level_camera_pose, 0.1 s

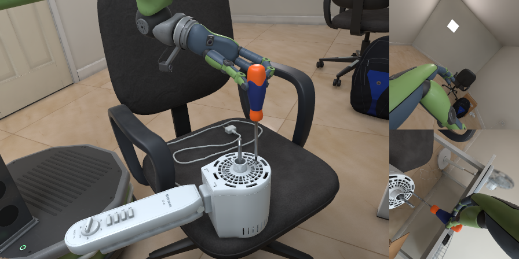R 64 215 522, 31 18 -93, 91 23 35, 21, tips 27 49 145, 24 87 145, 6 82 147. L -294 -27 1282, 96 27 -11, -15 12 -98, 118, tips 15 27 141, 23 -110 144, 6 -110 144. Camera 987, -5 52 86, 100 10 0
R516554380531518407591523535021t500500500i500500500m500500500 L426493570596527489485512402118t500500500i500500500m500500500

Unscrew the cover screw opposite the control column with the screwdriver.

R516555380536518408589523540006t500540485i500477496m500484496
